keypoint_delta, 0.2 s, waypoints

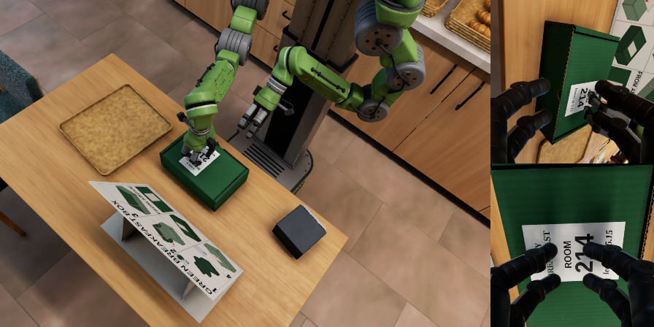R -26 970 546, 0 100 0, 66 0 75, 24, tips 18 -22 148, 18 19 147, -18 19 147, -18 -21 148. L 120 916 615, -45 72 -53, -34 -69 -65, 44, tips 18 30 146, 18 -30 147, -18 -30 147, -18 30 147. Base. Camera 1084, 11 88 47, 99 -12 0

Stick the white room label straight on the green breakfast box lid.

R513505515504501504498500497t501502499r500501499 L530480467517520502512513524t500500500i500499500m500499500r500501500 B500500500
